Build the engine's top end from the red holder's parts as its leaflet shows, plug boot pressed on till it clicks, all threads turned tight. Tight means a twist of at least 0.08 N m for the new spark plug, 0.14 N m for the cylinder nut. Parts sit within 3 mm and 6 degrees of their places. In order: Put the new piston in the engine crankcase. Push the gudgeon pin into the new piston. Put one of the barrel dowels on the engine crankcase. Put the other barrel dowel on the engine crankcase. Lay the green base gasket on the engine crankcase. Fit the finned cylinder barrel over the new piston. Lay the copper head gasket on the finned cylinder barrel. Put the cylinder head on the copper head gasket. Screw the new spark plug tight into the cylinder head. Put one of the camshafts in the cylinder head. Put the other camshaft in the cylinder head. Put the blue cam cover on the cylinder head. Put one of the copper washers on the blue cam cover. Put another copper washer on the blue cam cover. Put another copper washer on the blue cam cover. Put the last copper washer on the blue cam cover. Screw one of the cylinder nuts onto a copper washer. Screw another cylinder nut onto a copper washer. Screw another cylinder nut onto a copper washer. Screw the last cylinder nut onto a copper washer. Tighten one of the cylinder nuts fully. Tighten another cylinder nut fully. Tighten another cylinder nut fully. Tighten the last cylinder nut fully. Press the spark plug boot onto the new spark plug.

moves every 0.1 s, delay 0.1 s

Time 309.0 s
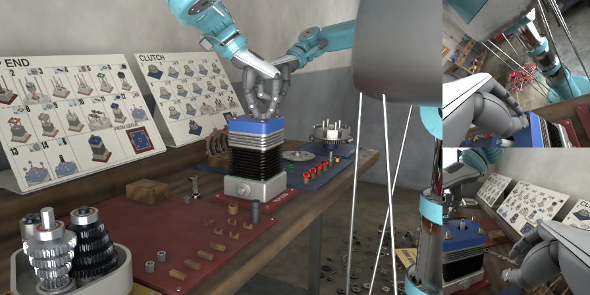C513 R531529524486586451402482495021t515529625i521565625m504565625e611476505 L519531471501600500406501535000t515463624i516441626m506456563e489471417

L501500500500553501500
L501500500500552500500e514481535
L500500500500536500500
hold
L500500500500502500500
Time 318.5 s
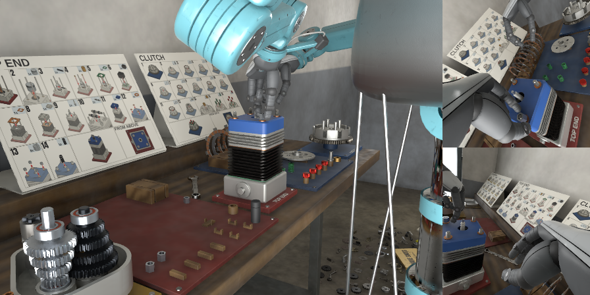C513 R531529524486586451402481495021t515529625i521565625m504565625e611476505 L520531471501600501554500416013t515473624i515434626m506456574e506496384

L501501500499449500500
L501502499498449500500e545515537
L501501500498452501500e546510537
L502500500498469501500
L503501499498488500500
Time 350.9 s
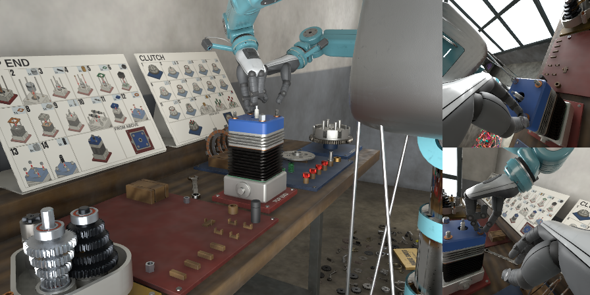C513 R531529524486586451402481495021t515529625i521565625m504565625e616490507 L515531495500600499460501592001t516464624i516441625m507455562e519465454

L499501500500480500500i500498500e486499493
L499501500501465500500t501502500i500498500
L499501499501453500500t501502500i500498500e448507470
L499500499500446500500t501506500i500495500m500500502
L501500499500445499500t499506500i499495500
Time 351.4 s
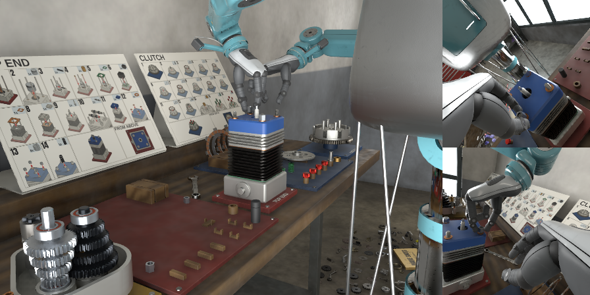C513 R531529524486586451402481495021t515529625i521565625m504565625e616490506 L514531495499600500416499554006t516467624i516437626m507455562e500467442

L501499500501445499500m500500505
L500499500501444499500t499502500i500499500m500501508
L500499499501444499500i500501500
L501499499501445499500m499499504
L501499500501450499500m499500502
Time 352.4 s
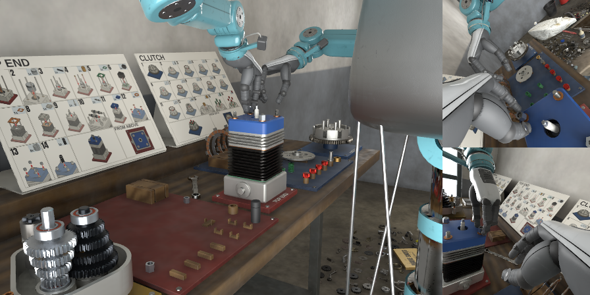C513 R531529524486586451402481495021t515529625i521565625m504565625e616490507 L515531494500600499471499404012t515472624i515434626m506457574e479476406

L500500501501448500500
L499499501501445501500
L500499501500444501500
L500500501500444500500e533521533
L500500501500445501500
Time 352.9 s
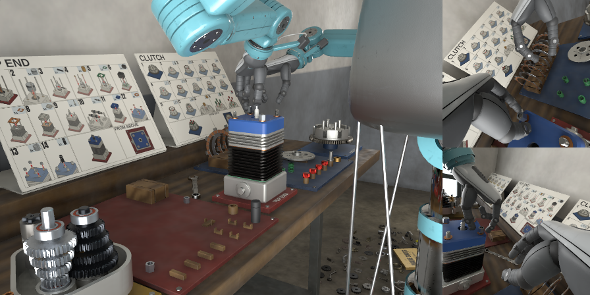C513 R531529524486586451402482495021t515529625i521565625m504565625e616490507 L515531495501600500562499422012t515472624i515434626m506456574e492489415

L500501500499454501500
L501501500499464501500
L501501500499469500500e514490526
L501501500499473500500e496470530
L498499500500484501500e492473520
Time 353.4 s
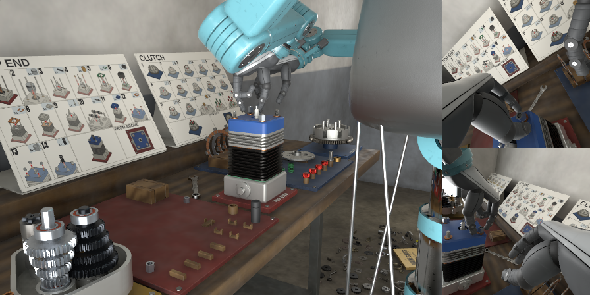C513 R531529524486586451402481495021t515529625i521565625m504565625e616490506 L515531495501600500599499484012t515472624i515434626m506456574e502487430

hold
L500500499500499500500
hold
hold
L500500501500499500500t499497500i500504500e499497503
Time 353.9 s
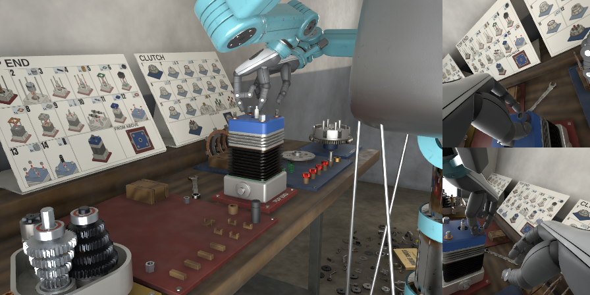C513 R531529524486586451402481495021t515529625i521565625m504565625e616490506 L515531495500600500600500494012t515472624i515434626m506456574e501484432

L500500500500497500500t500495500i501506500e499494505
Li501506500
L500499500t500495500i500506500
Lt500496500i500506500
Lt500496500i500501500
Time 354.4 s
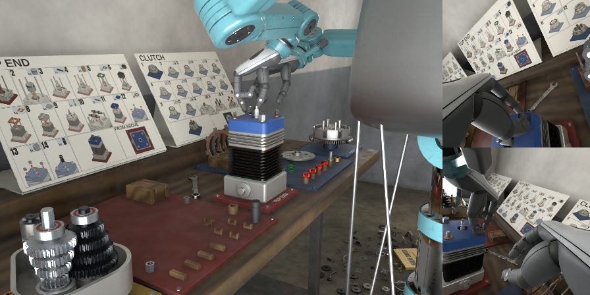C513 R531529524486586451402481495021t515529625i521565625m504565625e616490506 L515531495500600500600500497004t515467624i516440626m506456574e501483433

L501500500500504500500
L501501500500509500500t500495498i501509497
L500501500500517500500t501490496i503516495m500500497
L500500500500526499500t501486495i503520493
L501500500500538499500m500500497
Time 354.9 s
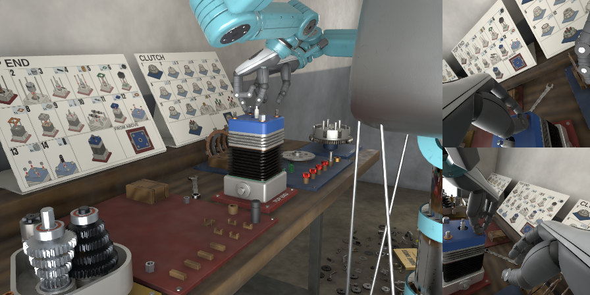C513 R531529524486586451402481495021t515529625i521565625m504565625e616490506 L515531495500600500598500478001t515465624i516442626m506456573e496481429

L501500500500548500500t501486495m500500497e467483473
L501500499500552500500m500500497
L501500499499553499500m500500497
L501500499499553499500e474476471
L501500499500552499500m500500497
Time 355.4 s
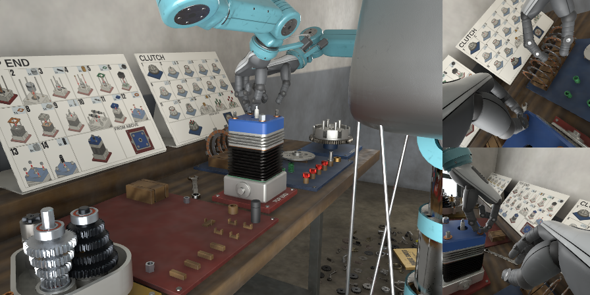C513 R531529524486586451402481495021t515529625i521565625m504565625e616490507 L515531495499600499543499410000t515464624i516442626m506456568e480471414

L501501499500548499500
L501501498500544499500e489470497
L500500498499540499500m500500497
L499500499499535499500
L499500500499532499500
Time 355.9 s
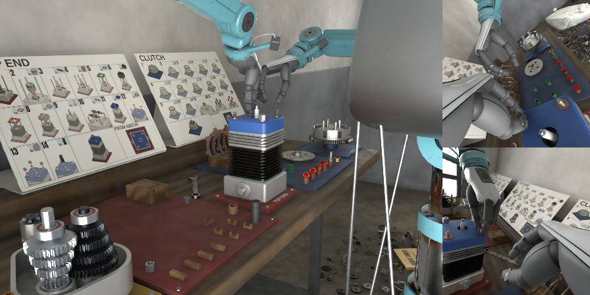C513 R531529524486586451402481495021t515529625i521565625m504565625e616490506 L515531495499600499462499408000t514464624i516441626m506456565e475457413

L499500500500533500500
L499500500499537500500e510522510
L499500500499541499500
L499500499499546499500
L500501500500550500500
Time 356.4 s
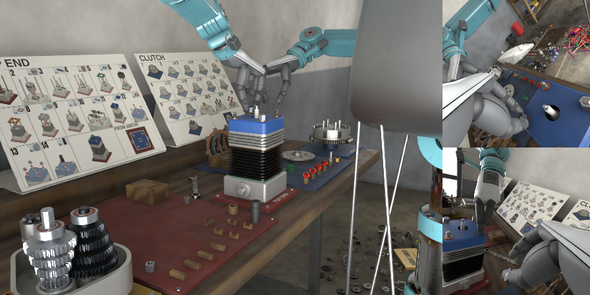C513 R531529524486586451402481495021t515529625i521565625m504565625e616490506 L515531495500600499412500453000t515464624i516442626m506456564e481465421

L500501500500553500500
L500500500500554500500
L499500500500554501500
L499500500500553501500
L499500500500553501500
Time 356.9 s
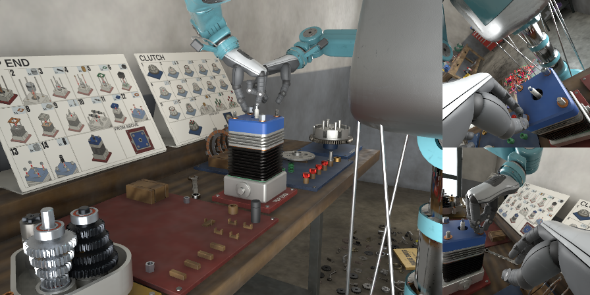C513 R531529524486586451402482495021t515529625i521565625m504565625e616490506 L515531495501600500412501547001t515465624i516442626m506456564e503465446

L500500500500554501500
L500500501500540501500
L499500501500519501500
hold
hold
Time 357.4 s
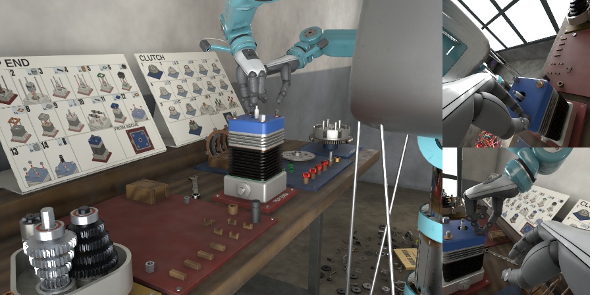C513 R531529524486586451402481495021t515529625i521565625m504565625e616490506 L515531495501600499459501591001t516465624i516443626m506456564e519463455

hold
hold
L499500501500498501500t501489497i502512496m500499499
L499500501500495501500t500497499i500503499m500500499
L499500500500489501500t500501500i500499500m500501500
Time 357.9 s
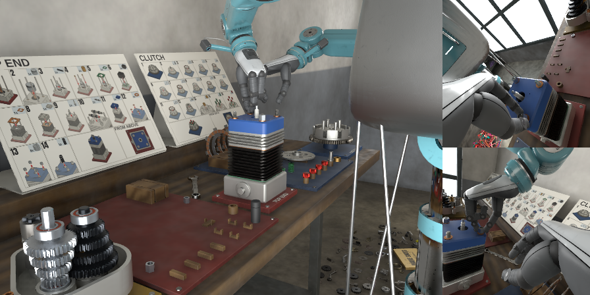C513 R531529524486586451402481495021t515529625i521565625m504565625e616490506 L515531495500600499456501590002t516465624i516442626m506455563e519463455

L499500500501480500500t500502500i500499500m500501501
L499501500501466500500t500502500i500499500e463499483
L499501500500453500500t501502500i500498500
L499500499500447500500t500506500i499493499m500500502
L500500500500445500500t500505500i499493498
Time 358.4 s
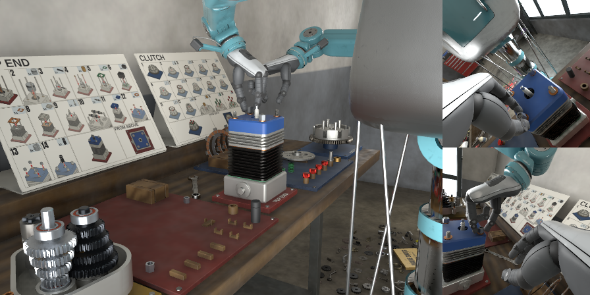C513 R531529524486586451402481495021t515529625i521565625m504565625e616490506 L515531495499600499410499543007t516469624i516438626m506456564e499464443

L500499500501445499500t499503500m500500506e453504450
L500500499501445499500t500501500i500499500
L500500499500446499500
L500500499500448500500m500500502e474492460
L500500499501454500500m500500502
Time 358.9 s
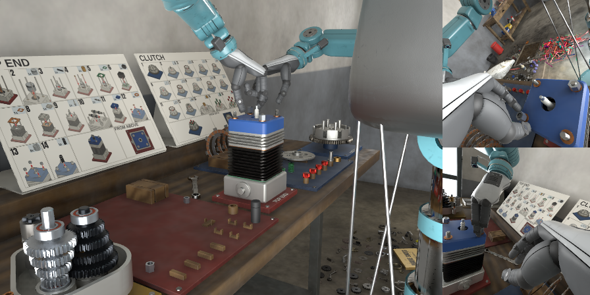C513 R531529524486586451402481495021t515529625i521565625m504565625e616490506 L514531495499600498415498447013t515472624i515433625m507456570e479464419

L501500500501461499500m500500502
L502500499501465499500m500500502
L501500499500466499500m500500502
L501500500500466499500m500500502e499508491
L501500500500465500500m500500502
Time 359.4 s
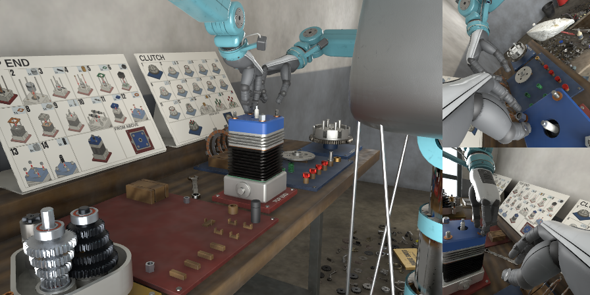C513 R531529524486586451402481495021t515529625i521565625m504565625e616490506 L515531494500600499466499406012t515472624i515434625m507457573e475462411

L500500501500460501500
L499500501501452501500
L500500502501447500500
L500499502501445500500e522523526
L500500501500445501500
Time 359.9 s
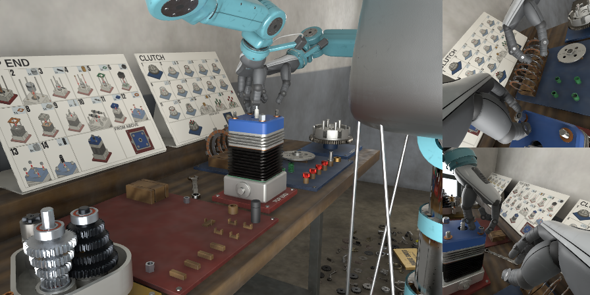C513 R531529524486586451402481495021t515529625i521565625m504565625e616490506 L515531495501600500551499414012t515472624i515434625m507457574e482474416

L500500501500445501500
L500500500499445501500e537518535
L500500500499446501500
L501501500499460501500
L501502499499481500500
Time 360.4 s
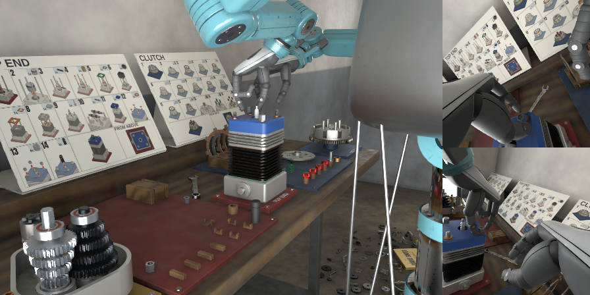C513 R531529524486586451402481495021t515529625i521565625m504565625e616490506 L515531495500600500599500490012t515472624i515434625m507457574e500484432

L500500499
hold
hold
L501500501500499500500t500496500i500505500
L500500501500497500500e500496504
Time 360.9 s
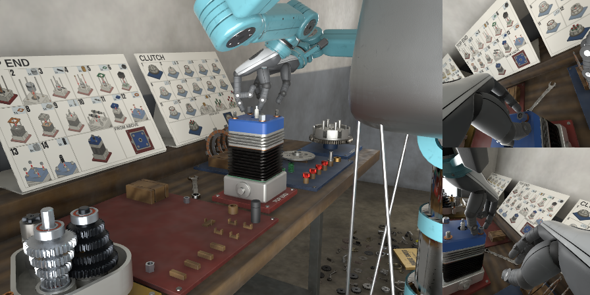C513 R531529524486586451402481495021t515529625i521565625m504565625e616490506 L515531495500600500600500495011t515472624i515434625m507457574e501484432

L499501500500497500500t500496500i500505500e499495504
L499500500t500497500i501505500
Lt500497500i501505500
Lt499497500i500502500
L500500500500502500500t500496500i500500499
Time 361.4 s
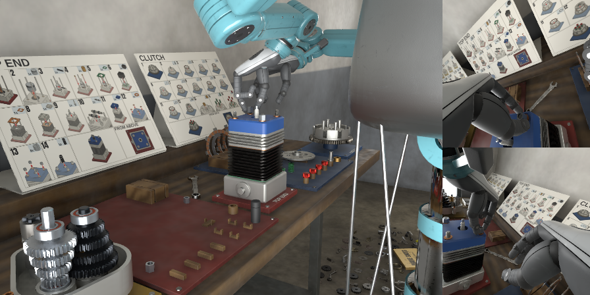C513 R531529524486586451402481495021t515529625i521565625m504565625e616490506 L515531495500600500600500497003t515466624i516440626m507457574e501483433

L501500500499506500500t500496500
L500500500499513500500t500499500i500504499
L500500500500522500500t500495498i501511498m500500499
L499500499501533500500t501490496i503517495m500500497
L500500499500545500500t501486495i503518494e468486473
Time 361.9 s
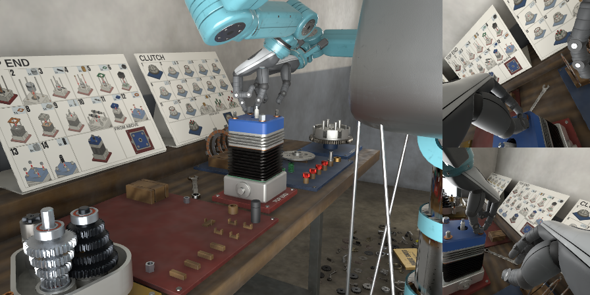C513 R531529524486586451402481495021t515529625i521565625m504565625e616490506 L515531495500600500594500465001t515465624i516442626m507457573e494481428

L500500499500551500500i503516494m500500497
L501500499500553499500t501485495i503516494m500500497e468479467
L501501499500553499500m500500497
L500501499500553499500m500500497
L500500499499550499500e482474483
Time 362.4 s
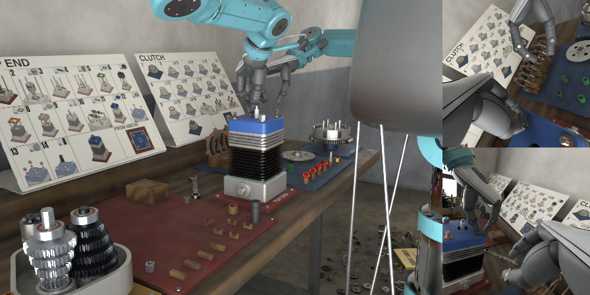C513 R531529524486586451402481495021t515529625i521565625m504565625e616490506 L515531495499600500523500403000t515464624i517442626m507456568e479470412

L501501499499546499500m500500497e487469495
L500501499499542499500
L499500499500537499500t504486495m500500497
L499500499500532499500
L499501499500531499500
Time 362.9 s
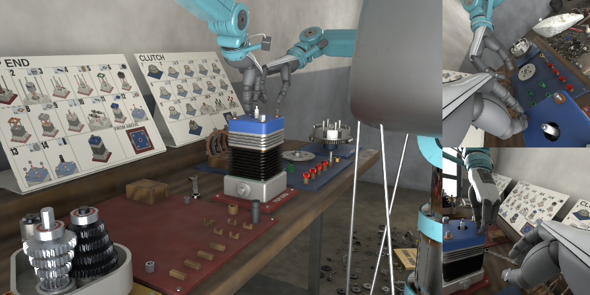C513 R531529524486586451402481495021t515529625i521565625m504565625e616490506 L515531495499600500451500413000t514464624i517442626m507456565e475457413

L499501500499533500500m500499498e507512510
L499500500499538500500e512523513
L499500499499542499500
L500501499499546499500
L500501500500551500500
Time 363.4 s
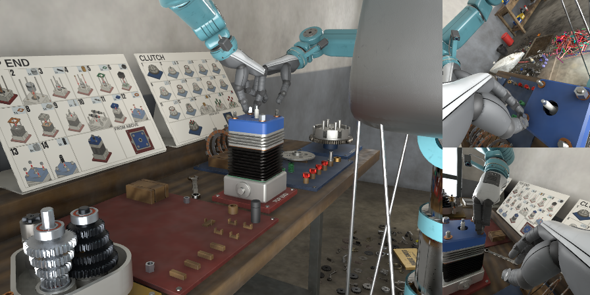C513 R531529524486586451402481495021t515529625i521565625m504565625e616490506 L515531495500600500406500467000t515464624i517441626m507455563e482465423

L500500500500553500500
L500500500500554501500
L500501500500554501500
L500500500500553501500
L500500500500553501500
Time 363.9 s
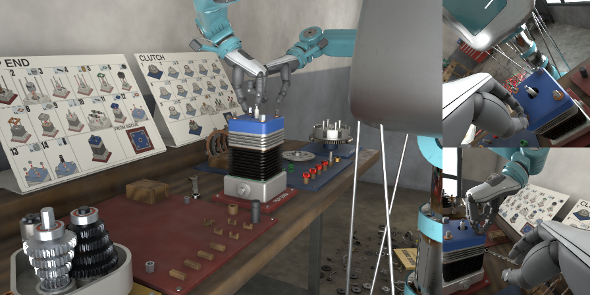C513 R531529524486586451402481495021t515529625i521565625m504565625e615490506 L515531495501600500421500561001t515464624i517442626m507455563e505464447

L499500500500550501500t504486495
L499500500499532501500
hold
L499500500500502501500
hold
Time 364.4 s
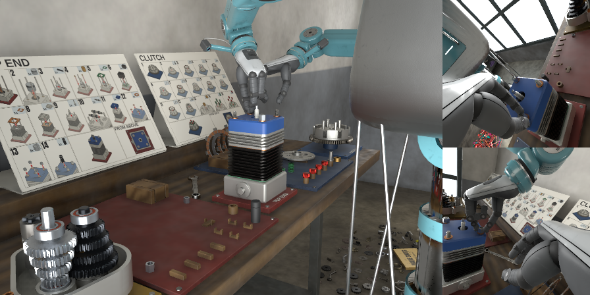C513 R531529524486586451402481495021t515529625i521565625m504565625e616490506 L515531495500600499458501591001t517465624i517442626m507455563e520463455

hold
L499500500500498500500t502489497i501512496
L499500500500495500500t500496499i500504499
L499500500500489500500t500501500i500499500
L499501500501480500500t500501500i500499500
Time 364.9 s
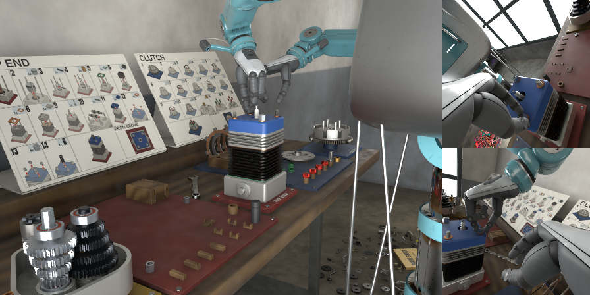C513 R531529524486586451402481495021t515529625i521565625m504565625e616490506 L515531495500600499451501587003t516466624i517441626m507455563e518463454

L499501500501466501500t501502500i500498500e459500481
L499500500500453500500t501502500i500498500
L499500499500447499500t501506500i500494500m500500502
L500500499500445499500t499504500i499494499m500501506e446505453
L500499500500445500500t499503500i498495499
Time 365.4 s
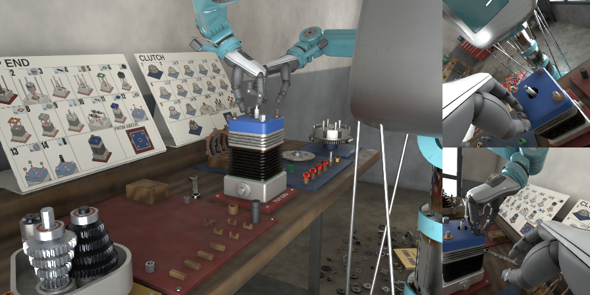C513 R531529524486586451402481495021t515529625i521565625m504565625e616490506 L514532495499600499403499523010t517471624i517435626m507456565e493465437

L501499500501446500500i498499499m500500506
L501499500501448499500t499501500m499500506e468498453
L500500499501449499500i500501500
L500500499501455499500
L501500500501461499500m500500502
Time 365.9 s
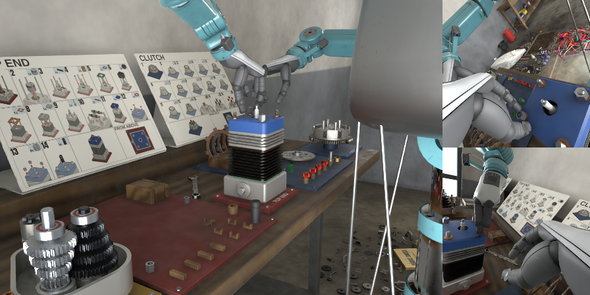C513 R531529524486586451402481495021t515529625i521565625m504565625e616490507 L514531495499600499424499435012t516472624i515433625m506457573e478463416

L502500500500464500500
L502500499500466500500
L501500500500466499500
L500500500500466499500
L500500500500461500500
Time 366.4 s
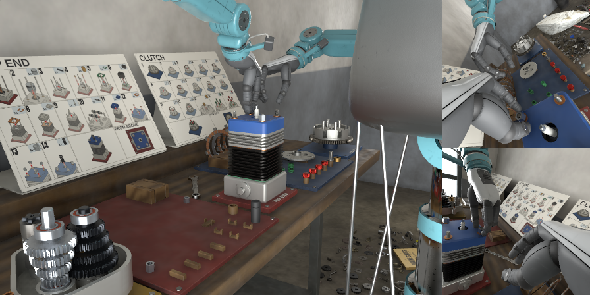C513 R531529524486586451402481495021t515529625i521565625m504565625e616490507 L515532494500600499478499403012t515472624i516434625m506457574e475463410

L500500501501453501500
L500500502501447501500
L500499502501445500500
L500500501500445501500e527523531
L500500501500445501500
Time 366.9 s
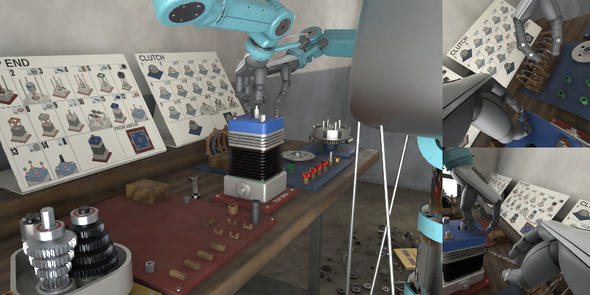C513 R531529524486586451402482495021t515529625i521565625m504565625e616490507 L515531495501600500566499425012t515472624i516434625m506457574e485477419

L500500501500446501500
L500501500499446501500e539515534
L501501499498458500500
L501500499499479500500
hold
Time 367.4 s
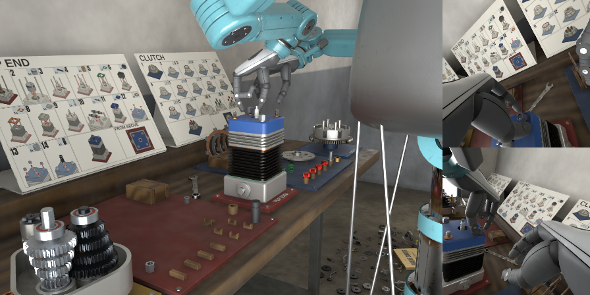C513 R531529524486586451402481495021t515529625i521565625m504565625e616490506 L515531495501600500600499493012t515472624i516434625m506457574e500484432

hold
hold
L501500501500498500500t500496500i500504500
L501500501500496500500
Lt500496500i500504500
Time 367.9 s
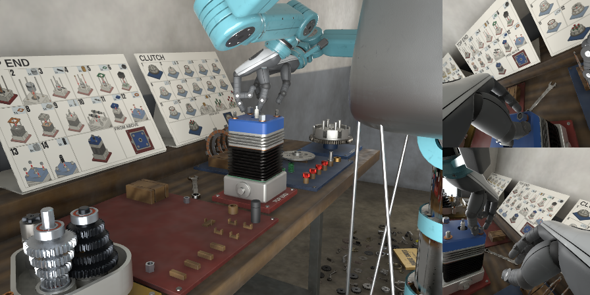C513 R531529524486586451402481495021t515529625i521565625m504565625e616490506 L515531495500600500600500497008t515469624i516436625m506457574e501484433

Lt500496500i500504500
Lt500496500i500504500
Li500505500
L500500500500504500500t500496500i499500500
L500501500500509500500t499500500i500502500
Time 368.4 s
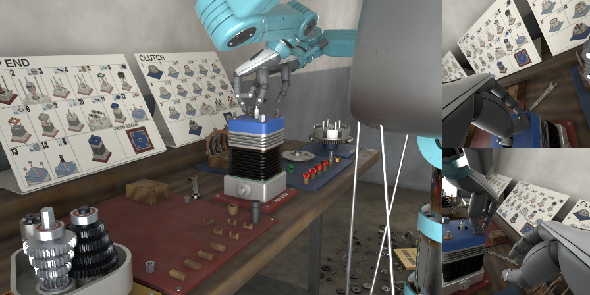C513 R531529524486586451402481495021t515529625i521565625m504565625e616490506 L515531495500600500600500495002t516465624i515439626m506457574e501484433

L500501499500517500500t500495498i501507497m500500499
L500500499500526500500t501489496i503514495m500500497e480491487
L500500500500538500500t501485495i503517494
L500500500500548500500m500500497
L500499500500552500500i502515495m500500497e466480468
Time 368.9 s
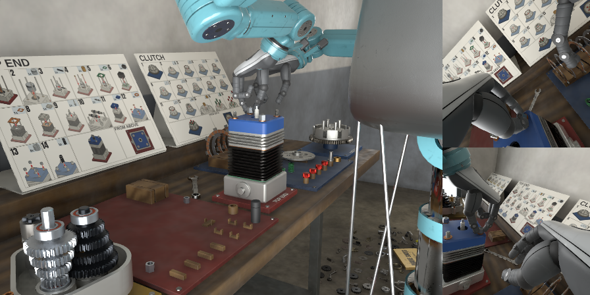C513 R531529524486586451402481495021t515529625i521565625m504565625e616490506 L515532495500600500581500441000t515464624i516442625m506456571e489479423

L500500499500553499500m500500497
L500500499500553499500m500500497
L500500499500552499500e479475477
L500500499499548499500m500500497
L500500499499544499500e489469499
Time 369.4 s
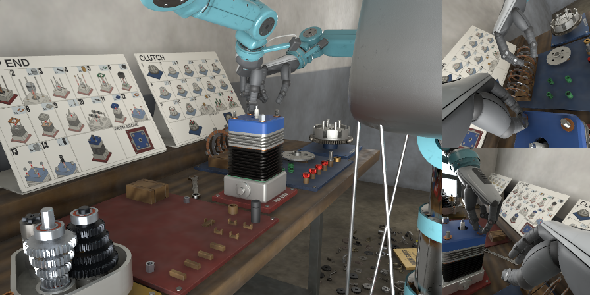C513 R531529524486586451402481495021t515529625i521565625m504565625e616490506 L515532495499600499498499400000t515463624i516441626m506456568e477466410

L500500499500540499500
L499500500500535499500t503487495m500500497
L499500500500532499500
L499500500499533500500
L499500501499537500500m500499498e510520511
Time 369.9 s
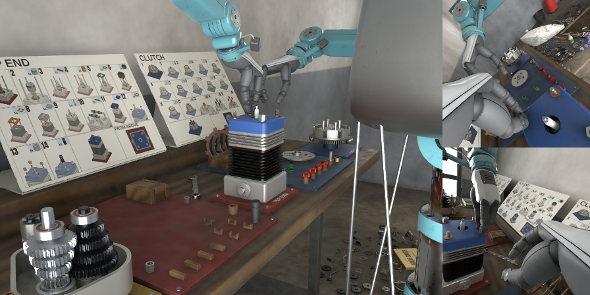C513 R531529524486586451402481495021t515529625i521565625m504565625e616490506 L514532495500600499437499423000t516463624i516441626m506456564e476458415

L500500500500540500500
L500500499500544499500
L500500500500549500500
L500500500500552500500
L500500500500554500500
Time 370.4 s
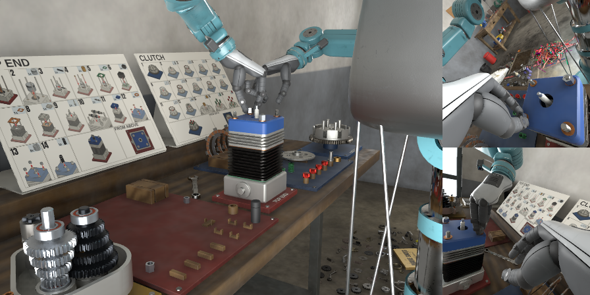C513 R531529524486586451402482495021t515529625i521565625m504565625e616490507 L515532495501600500400500496001t516464624i516441626m506455562e487466430

L500500500500554501500
L500500500500554501500
L500500500500554501500
L500500500500554501500
L499500500500542501500
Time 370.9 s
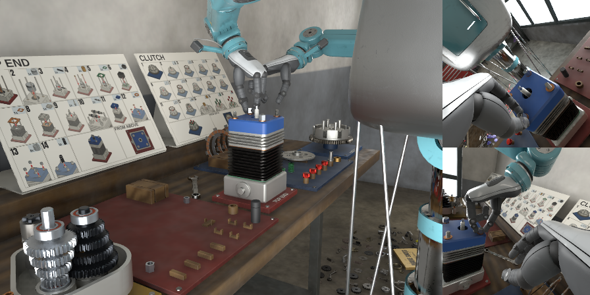C513 R531529524486586451402482495021t515529625i521565625m504565625e616490506 L515532495502600500443501582001t517464624i516442625m506455562e515464453

L499499500500521502500
hold
hold
Lt499485495
hold
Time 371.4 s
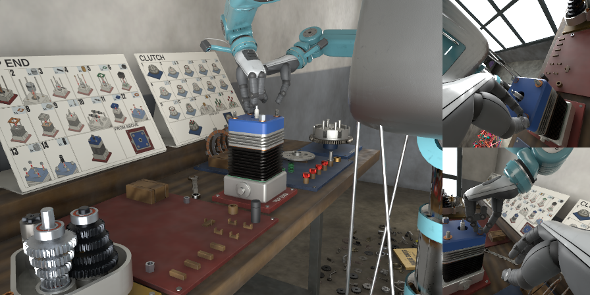C513 R531529524486586451402481495021t515529625i521565625m504565625e616490507 L515532495500600500459500591001t517464624i516442625m506455562e519463454

hold
L498500500
hold
hold
hold
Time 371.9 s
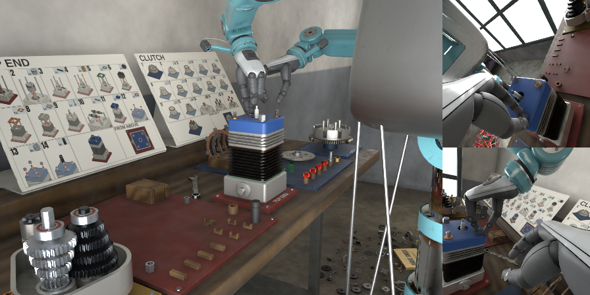C513 R531529524486586451402481495021t515529625i521565625m504565625e616490506 L515532495500600500459500591001t515464624i516442625m506455562e519463454

L499499500500498500500t501493498i501507498
L499499500500495500500t501500500i500501500
L499500500500489500500t500501500i500499500
L499500500500480500500t500502500i500499500
L499500500500466500500t501502500i500498500e465499483
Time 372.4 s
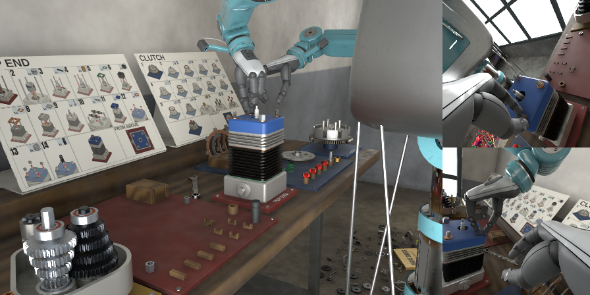C513 R531529524486586451402481495021t515529625i521565625m504565625e616490507 L514531495500600499443500582004t514466624i516440626m506455562e515464453

L499500500501453500500t501503500i500498500
L500500499500447500500t501505500i500495499m500501504
L500500500500446499500i499495499e450506454
L500500500501446499500i499496499m500501508
L501500500501446499500t500502500i499499500m500500505e460501449
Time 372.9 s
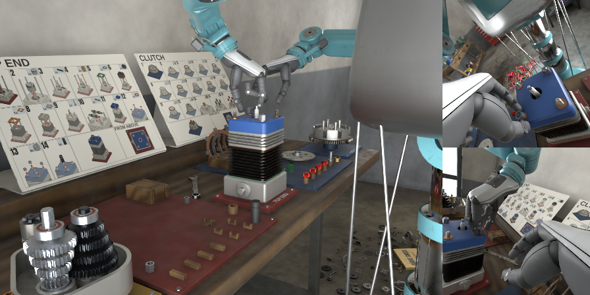C513 R531529524486586451402481495021t515529625i521565625m504565625e616490506 L514532495499600499400499503011t515471624i515433625m506456567e489466432

L501499499501446500500i500501500
L501500499501448500500m500500502
L501500500501454499500m500500502
L501499500501461499500m500500502
L501499500500465499500m500500502
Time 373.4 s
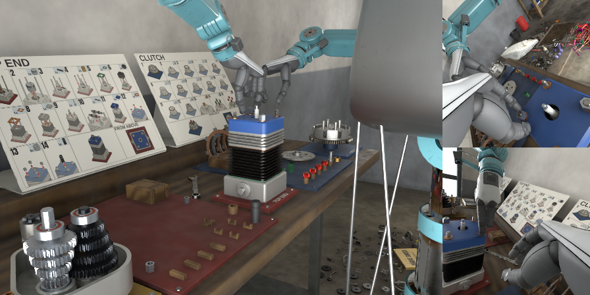C513 R531529524486586451402481495021t515529625i521565625m504565625e616490507 L514531495499600499435499424012t515472624i515434625m507457571e476462414

L502500499500466499500m500500502
L501500499500466499500m500500502
L501500500500466500500
L500500501500461501500
L500500501501452500500
